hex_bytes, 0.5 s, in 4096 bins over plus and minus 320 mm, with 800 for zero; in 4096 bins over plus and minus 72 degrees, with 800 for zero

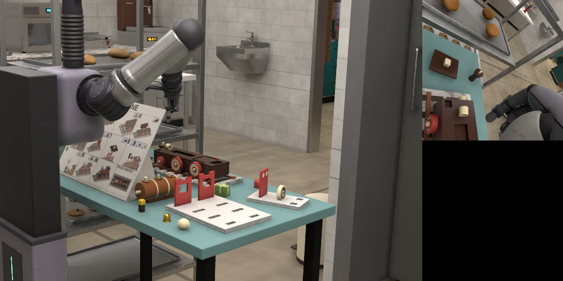R -133 416 2139, -1 100 2, 0 -2 100, 19, tips 12 17 105, 13 62 106, 5 37 62, -8 34 55. Base. Camera 615, 1 22 97, 100 -2 0

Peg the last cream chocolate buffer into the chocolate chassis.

8679F38CF80080ABBDC1A800800800800800800800800800800800800800800800
